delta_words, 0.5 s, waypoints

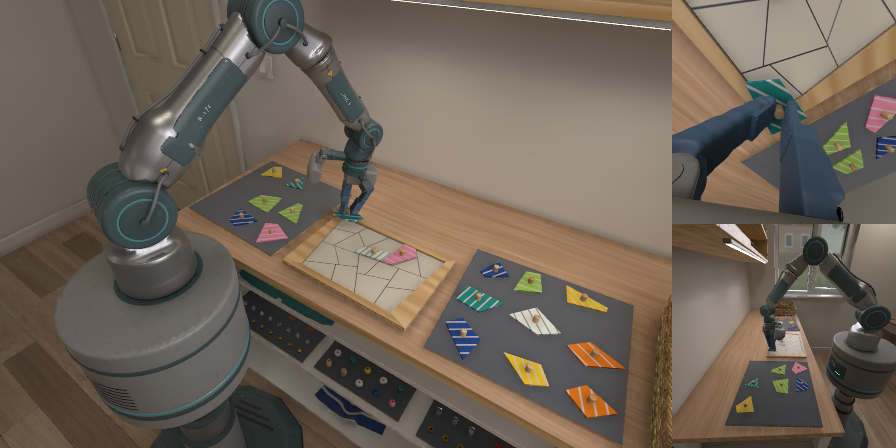R 23 679 921, -17 99 -1, -98 -17 -9, 12. Base. Camera 1580, 0 62 78, 100 1 0

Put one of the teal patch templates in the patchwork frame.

R right 5 down 13 near 11 ccw 12 close 2
